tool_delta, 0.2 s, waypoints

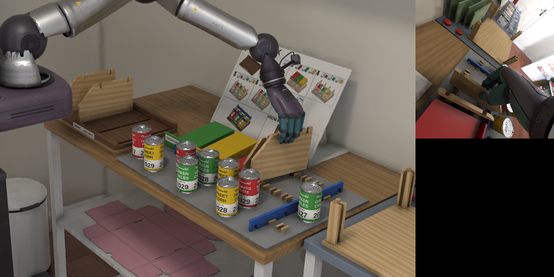R 230 702 1663, -8 99 9, 65 12 -75, 3, tips 16 39 125, 21 57 125, 4 56 123, -13 56 121, -28 67 109. Base. Camera 1662, 1 39 92, 100 -4 0

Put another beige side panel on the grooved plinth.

R501493442499501500497t499517494i500493498m501492496r500498499l500500500 B500500500
